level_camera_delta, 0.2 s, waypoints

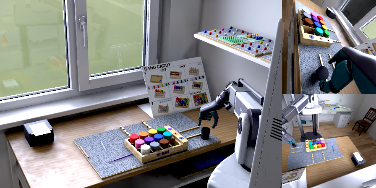R 351 911 1648, 0 100 0, -96 0 26, 32, tips 15 13 122, 15 83 123, 6 36 87, -9 31 78, -18 32 70. Base. Camera 1000, 1 41 91, 100 -3 0

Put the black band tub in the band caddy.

R499512499500500500499t500501500i500501500m500500500r500500499l500501500 B500500500
